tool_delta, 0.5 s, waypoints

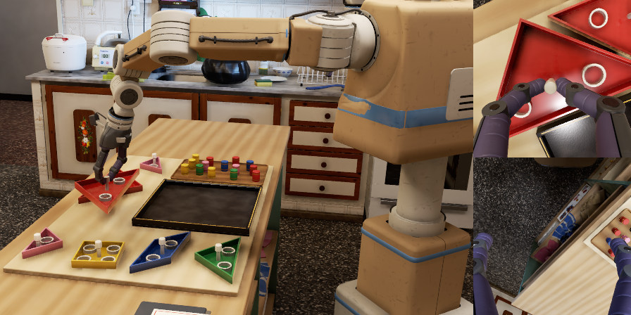R 329 258 1611, 0 100 0, -88 0 -47, 126, tips 0 -74 146, 0 74 147. L -304 486 1307, -26 95 15, 49 0 87, 7, tips 0 11 145, 0 -13 146. Base. Camera 1430, 1 31 95, 100 -3 0

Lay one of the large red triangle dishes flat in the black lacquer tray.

R500500500500500500500 L360601451500499501493t500479488i500532481 B500500500
